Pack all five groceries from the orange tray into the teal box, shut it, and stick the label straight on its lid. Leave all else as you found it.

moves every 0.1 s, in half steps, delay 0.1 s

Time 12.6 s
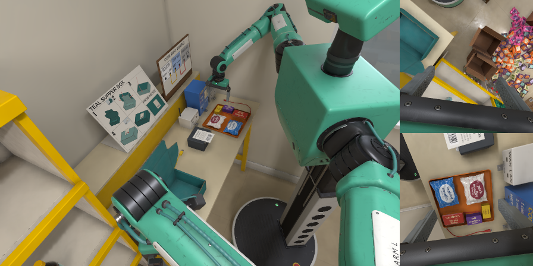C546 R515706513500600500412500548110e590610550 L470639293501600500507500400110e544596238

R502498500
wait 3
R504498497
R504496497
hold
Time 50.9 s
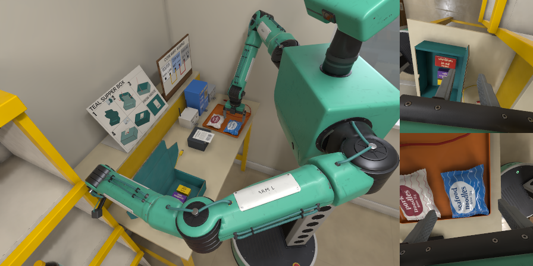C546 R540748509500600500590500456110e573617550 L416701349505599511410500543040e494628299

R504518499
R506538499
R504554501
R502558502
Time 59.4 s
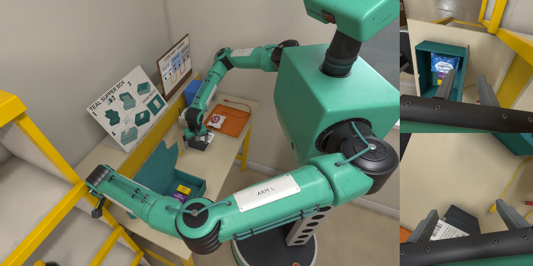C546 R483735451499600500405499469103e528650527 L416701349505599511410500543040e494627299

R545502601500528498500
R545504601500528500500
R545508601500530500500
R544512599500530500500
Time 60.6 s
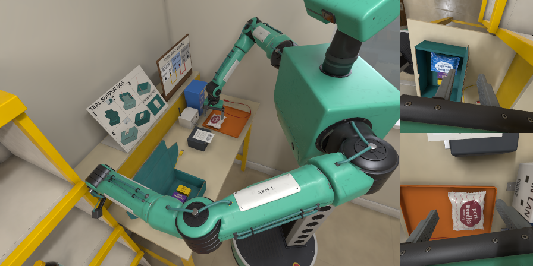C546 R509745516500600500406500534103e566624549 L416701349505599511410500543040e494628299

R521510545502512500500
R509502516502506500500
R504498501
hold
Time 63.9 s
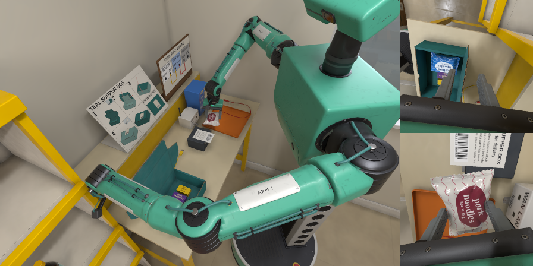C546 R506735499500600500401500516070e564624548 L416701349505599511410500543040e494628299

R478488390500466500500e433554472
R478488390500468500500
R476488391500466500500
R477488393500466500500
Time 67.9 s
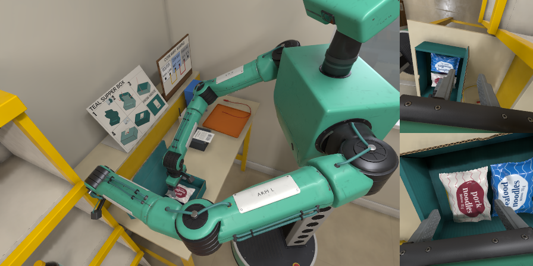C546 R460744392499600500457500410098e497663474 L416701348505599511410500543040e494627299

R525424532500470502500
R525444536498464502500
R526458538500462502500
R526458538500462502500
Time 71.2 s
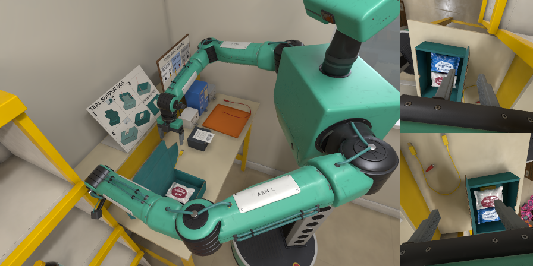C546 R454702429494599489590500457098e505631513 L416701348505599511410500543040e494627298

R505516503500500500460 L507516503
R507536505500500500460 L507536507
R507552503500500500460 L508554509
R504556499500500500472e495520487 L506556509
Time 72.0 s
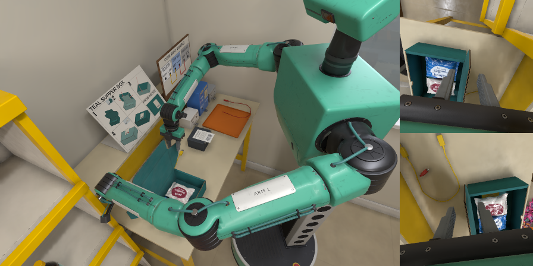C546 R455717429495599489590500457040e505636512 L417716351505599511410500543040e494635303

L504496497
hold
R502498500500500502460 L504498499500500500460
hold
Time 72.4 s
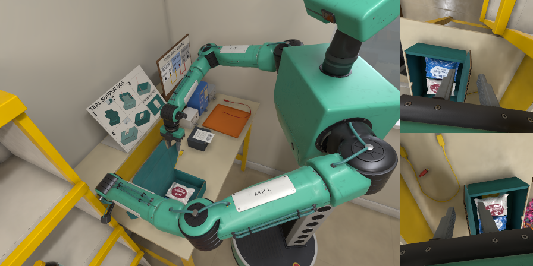C546 R455717429495599489590500457038e505637511 L417716351505599511410500543040e495636303

hold
hold
R502498498500502500500 L504498497500498500500
R505498497500510500500 L507498496500490500500
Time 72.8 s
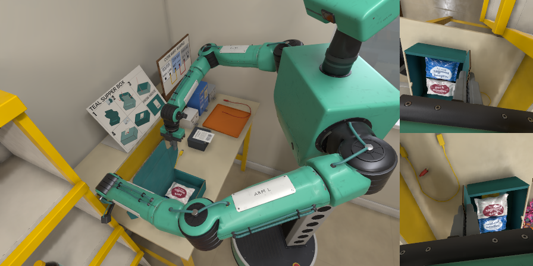C546 R455717429495599489590500457002e506637512 L417716351505599511410500543003e495636303

R509498494500520500500 L511498496500482500500
R513498491500528500500 L515498495500472500500
R514498489500534500500 L519498494500466500500
R516498487500538500500 L521496494500462498500
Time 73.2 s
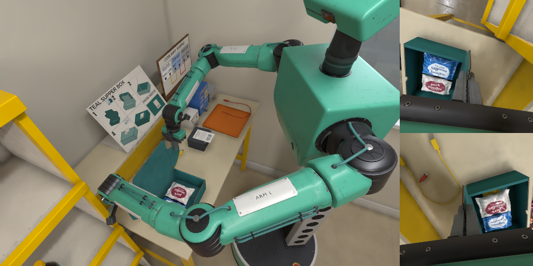C546 R456717428493599490582500443002e506638512 L419717350503599511404500528002e495636300

R516498487500540500500 L522496496500462498500e506496480
R515498485500540500500 L520496498502462500500e504492481
R515498485500538500500 L522496500502462500500
R515498483500538500500 L522496500502460500500
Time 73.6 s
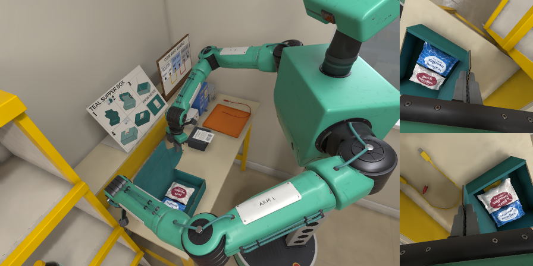C546 R459717426490599493563501423002e506640511 L422717349499599512400499501002e497635293

R515498483500538502500e491510484 L523498502502460500500
R515500481500538502500e488508482 L523498502502462502500
R510498480500538502500 L523498504502462502500
R510500480500538502500 L521498504502462502500
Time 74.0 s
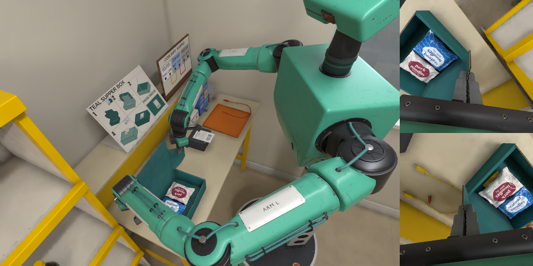C546 R461717423486599497539502408002e505642509 L426717349494599512404498473002e499634287

R510500480498538502500 L522498506504462501500
R510500480499538504500 L522498508504464501500e506498489
R510500478499538504500 L524498507504464501500e506498489
R510502478499536506500 L524500507507464503500e507502486
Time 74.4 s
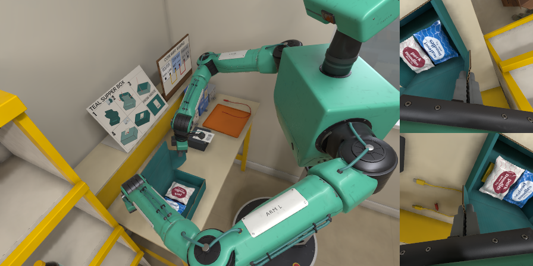C546 R463717419483599501512503401002e504645505 L430717350489599512415497447002e501634283

R509504476500536508500 L524502509507462505500e509508486
R509504476500536508500 L524500509507464505500e508506488
R509504476500536508500 L524500509509464504500e508506488
R509504476498536511500 L523502512509464504500
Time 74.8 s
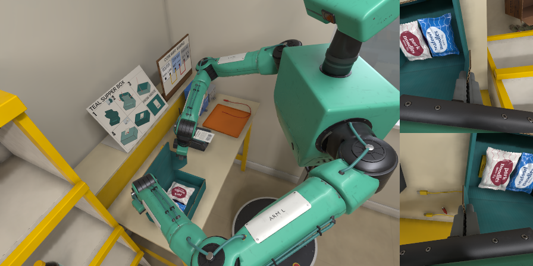C546 R464718415478597507484504401002e502649500 L434718352481598512433496426002e503634279

R509506476498534513500 L523504512511466506500
R509508476499534515500 L524504509512466508500
R509510476499532516500 L526506507514468509500
R516516476502526522500e495526462 L527512505517474515500
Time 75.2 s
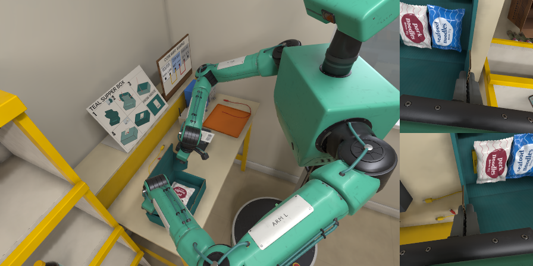C546 R466720410471595514458501409002e501654494 L438719353472595513455499411003e506636276

R522522477505520527500e494526458 L531518500519480523500
R528528478510510531500 L533524493520490527500
R531532482514502530500 L531526490518498529500
R532534486518494527500 L528528488514506530500
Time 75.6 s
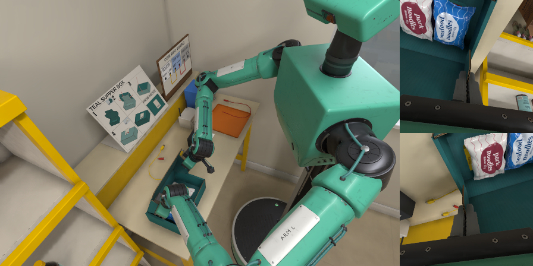C546 R470724407454585524448496415002e500660486 L444724352453586520467503406003e513643268

R529534492519488525500 L524528487510512531500
R524528495518488519500 L520524488505514526500e542534475
R518522496515490513500 L515518493504512518500e529522484
R510512498 L510510498502508510500e513510493
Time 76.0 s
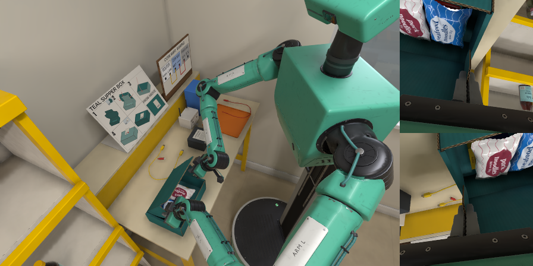C546 R474730405438572531454498411002e501666478 L448730350437572528460502408003e525653260

R506506499 Le502502500
hold
hold
R502502502500498498528
hold
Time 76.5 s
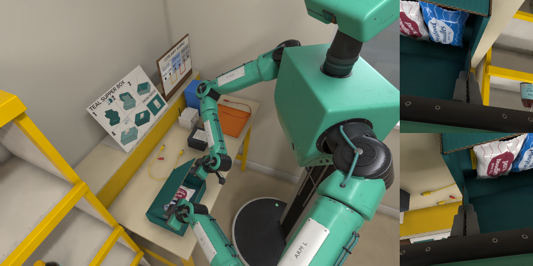C546 R475731405436570531455499411002e501667477 L448730349435570530459501409003e527655259

hold
hold
R508494498
R523478491
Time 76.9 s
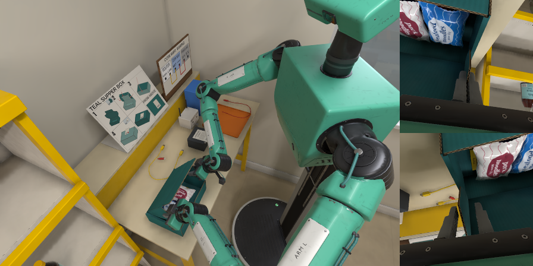C546 R475731405436570531456499410030e501667477 L448730349436570530459501409003e527655259

R539462490498498498500e493492497
R549462511487496496500e503486534
R550472535475496495500e519484576
R543486551466498493500
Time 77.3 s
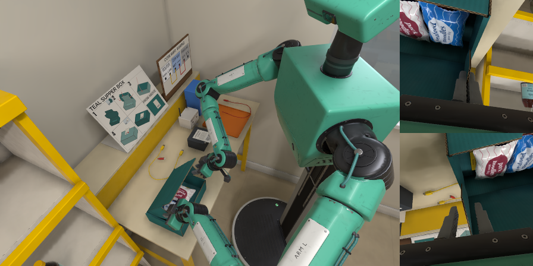C546 R482725404436572527457496410030e501665479 L449730349436570530458501409003e527655259

R532494551464498491500
R519496535464498491500
R507492517464498491500e537472582
R501488504462498491500e534470569
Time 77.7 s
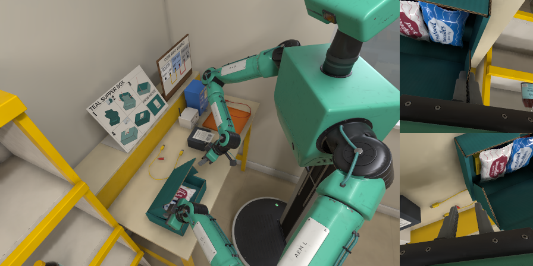C546 R488723413441581506457476413030e509662500 L449730350436570530458501409003e527655259

R498484498462498491500
R497486496464498491500
R497484496464496491500
R497484496462496491500
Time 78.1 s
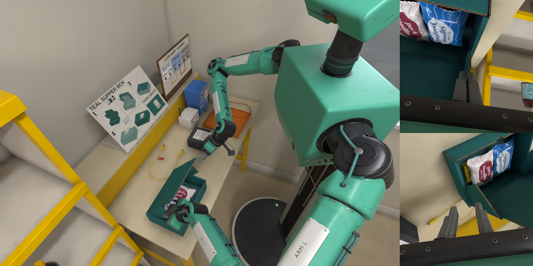C546 R488721413447583483456456422030e517657513 L449730350436570530458500409003e527655259

R498484498462498491500
R498484498462498491500e535474542
R497482496464498491500
R497482496464498491500
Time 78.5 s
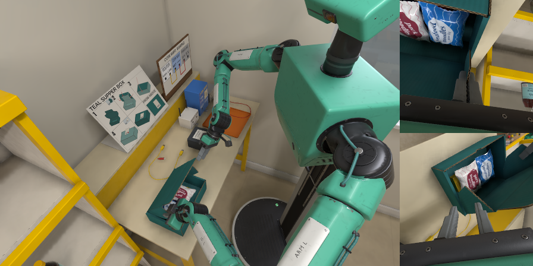C546 R487718412453579460453439436030e525652524 L449730350436570530458500409003e527655259

R499482496462496491500
R500482498462496491500
R498480498462498491500
R498480498463498489500
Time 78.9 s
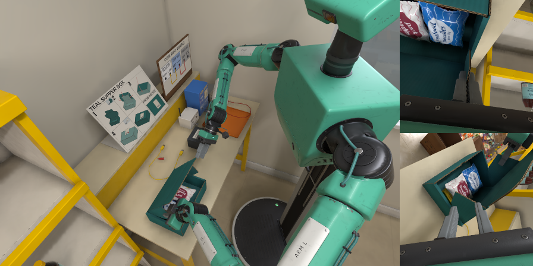C546 R486715412459568439449428453030e533648530 L449730350436570530458500409003e527655259

R498480498464498491500
R498478498462498491500
R500480498462498491500
R498478498462498491500
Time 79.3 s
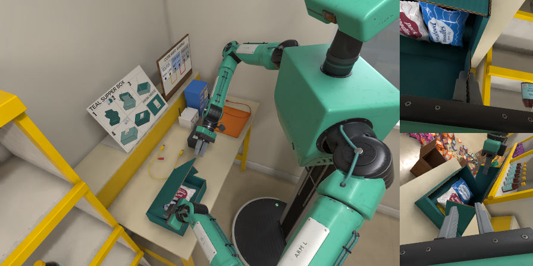C546 R485711411464552423444421474030e538647534 L449730350436570530458500409003e527655259

R498480498462498491500
R499482494464496491500
R498486490464496491500
R497488486462498491500e497530486
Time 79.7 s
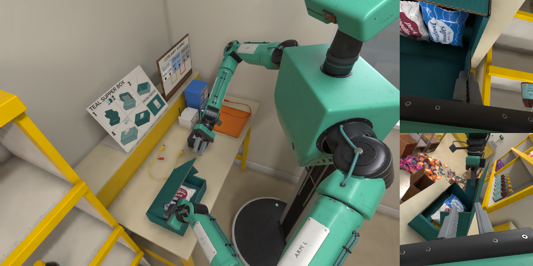C546 R484707411468531411439421495030e538647534 L449730350436570530458500409003e527655259

R499490486462498491500
R500490488464498491500
R498490488464498491500
R498490488464498491500
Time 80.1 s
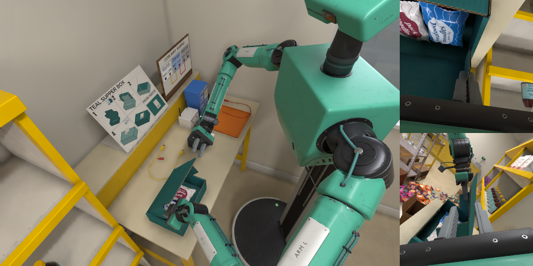C546 R483705408471508405433427515030e538653531 L449730350436570530458500409003e527655259

R497490484466498493500
R493490473474500493500
R490490459485500497500
R489488455494500499500
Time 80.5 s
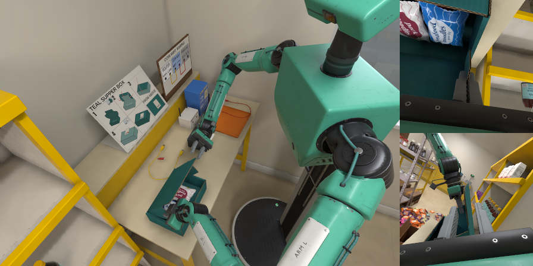C546 R482703405471487405429437530030e535660526 L449730350436570530458500409003e527655259

R490490461
R495496476
hold
hold
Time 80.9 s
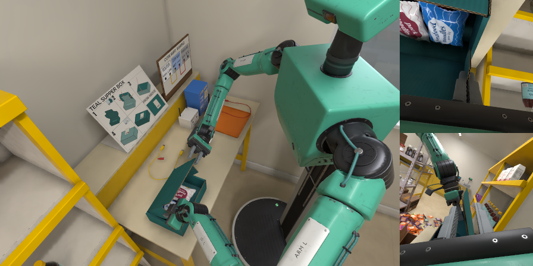C546 R479701397471484405429438532030e532664521 L449730350436570530458500409003e527655259

R502498502
hold
hold
R502498502
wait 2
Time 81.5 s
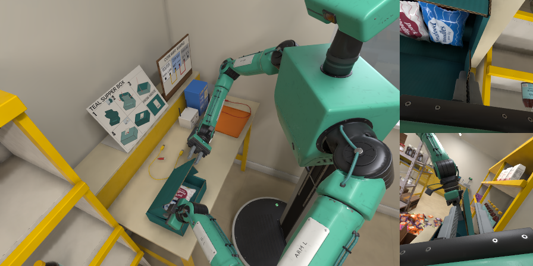C546 R479701397471484405429438532030e532664521 L449730350436570530458500409003e527655259

R502500500498500500470 L502500502500500498540
L502500500500500498540
R502498500500500500500 L502498500502502500540
L502496500502500500538
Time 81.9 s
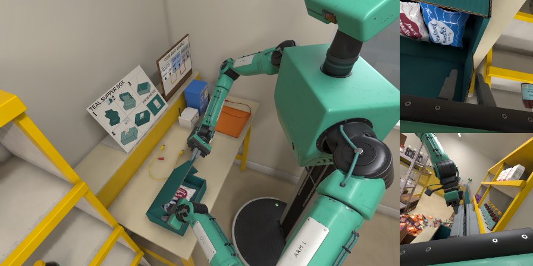C546 R479701397471483406429438533002e532664521 L449731350436571530458501409043e527655260

L502498500500500500500
R504500499
hold
L513486495
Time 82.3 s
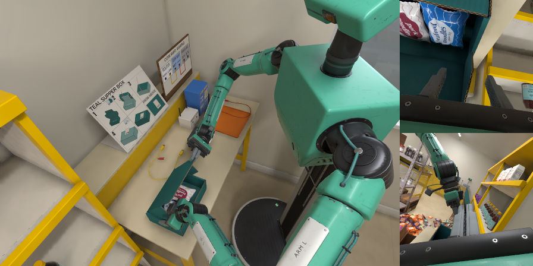C546 R479701397471484406429438533002e532664521 L449731350436571530458501409070e527654259

R506500501503500504500 L532468486500498500500
R510504500506502509500 L533458463502496500500
R514508497509502516500 L517462433504494499500
R515512495513502524500 L493474416505492497500
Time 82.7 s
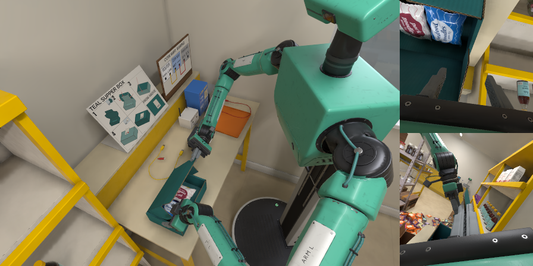C546 R480702397472484405432434532002e533665521 L453725344436571530460502408070e531652254

R515514495514500530500 L477486413507488495500e524462465
R515516495517500533500 L481492434513482491500e518474476
R513518495517500535500 L501490465518476488500e517490484
R513520495517500535500 L517486484520472486500e516500491
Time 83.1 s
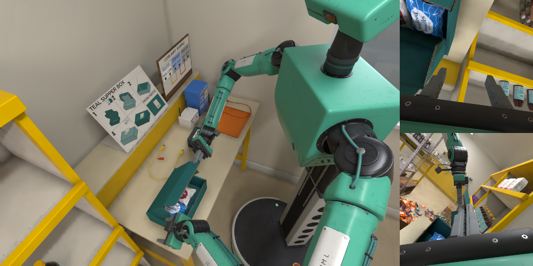C546 R483705396474488404448418524002e534666521 L450722329436572528470511405070e537645246

R515522495518500537500 L523486491520470486500e515504493
R513522495518502537500 L521486492520470486500
R511522496518502537500 L521488494522470486500
R510522498518502537500 L524486497522470487500
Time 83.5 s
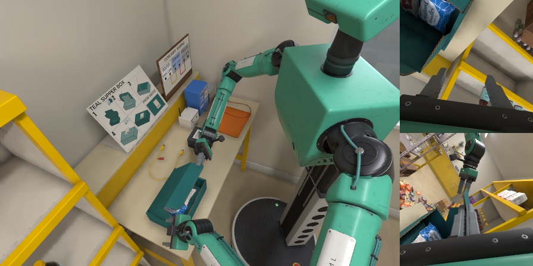C546 R486710394477493403470405514002e535668520 L454719327438574525493527404070e541645244

R510524498518502537500 L527486501520470486500
R508524498518502537500 L527486505520470486500
R508526498518502537500 L528486507522470486500
R508526498517502535500 L529488511522470486500
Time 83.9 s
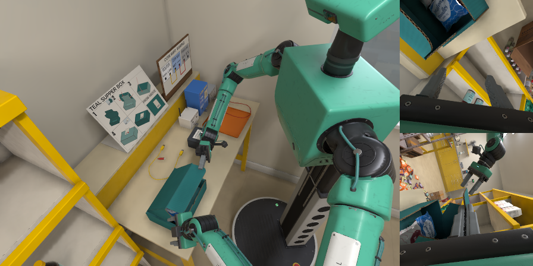C546 R488715393478499402497400502002e537670520 L460717327440577523518541410070e545647243

R506526499517502535500 L528488517520470486500
R504526501517502535500 L526496540520472488500e489520514
R502526502518502537500 L528504568522472487500
R502526502518502537500 L529508586522470486500
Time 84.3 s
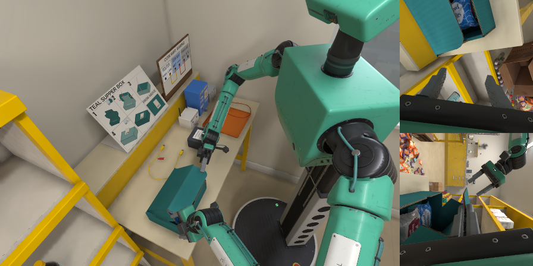C546 R489720393478506403522403489002e539672519 L465715333443579523540551424070e546650243

R503526504515502536500 L530510592522470486500
R501526504515500536500 L528512590520472486500e467560560
R501526504515502536500 L523512587518472488500e467556562
R498524502515502536500 L516516582516476489500
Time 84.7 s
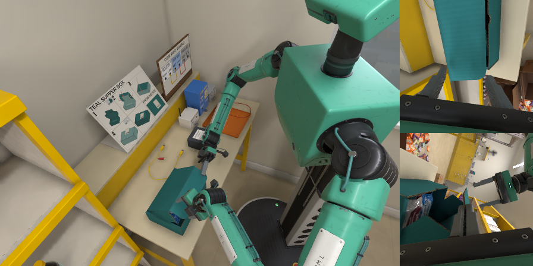C546 R489726393476511404547414478002e542675518 L471718352447581523560556443070e540662254

R496522503516502538500 L507520578513482491500
R495520503516502538500 L502522573511484494500
R495520503515502536500 L500524569511484494500e480542563
R495516503513502532500 L502522561509486494500e482532554
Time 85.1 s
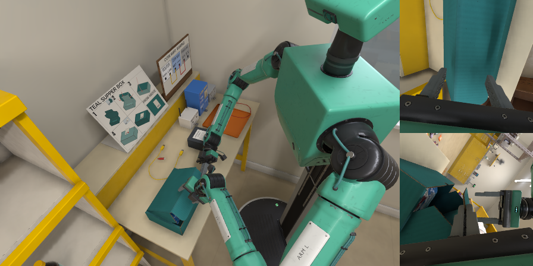C546 R488731393472516405567432469002e545678517 L472722368448583523571556458070e535673267

R496514503511502526500 L502514549507490495500
R498508502505502517500 L502508530505494497500
R500502502502502508500
hold
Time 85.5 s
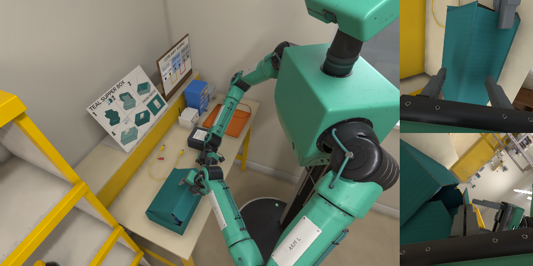C546 R487734394470518407576446465002e548681516 L472726377449583523576556465070e532679277

R502498500
L502498500
hold
R502498500498500500520
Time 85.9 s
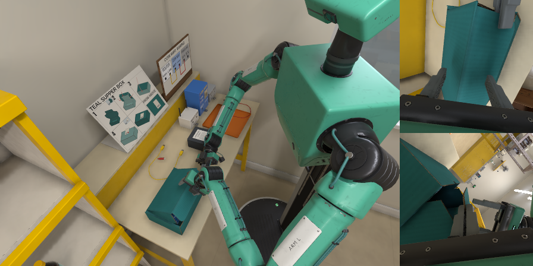C546 R487734394469518407576446464002e548681516 L471725377449583523575556465070e532679277

hold
R502498500
hold
R502498502
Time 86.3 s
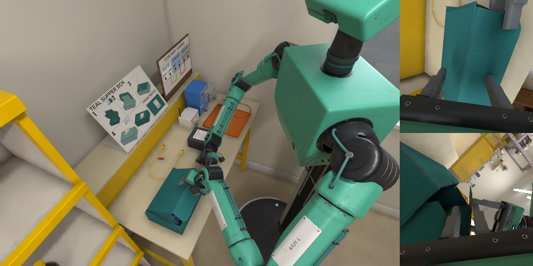C546 R487734394469518406576445465022e549681516 L472725377449583523575556465070e532679277

R509492515
R516486531
R523484542
R525482542
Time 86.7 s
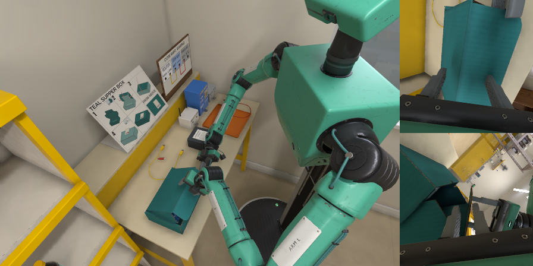C546 R489732398469518407576446464022e550679518 L472725377449583523575556465070e532679277

R523484536500500502500
R520488529
R513492514
hold
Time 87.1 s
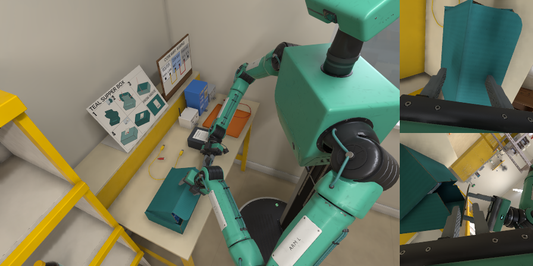C546 R493729406469518407576446464022e555675525 L472725377449583523575556465070e532679277

R502498498
R502500500
R498502502500500500494
R482512510
R461522520500498500500
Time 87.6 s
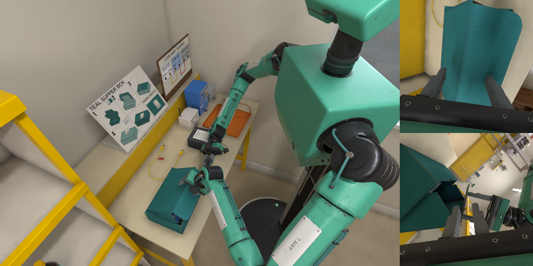C546 R493729406469518407576446464016e556674525 L472725377450583523575556465070e532679277

R443534530500496500500
R433542530500496500500
R442540505500496500500
R459534480
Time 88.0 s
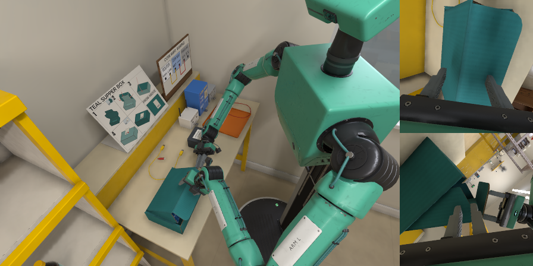C546 R482736411471517406577446466016e549675522 L472725377450583523575556465070e532679277

R479530476 L502500500
R493526485
R501516496
hold
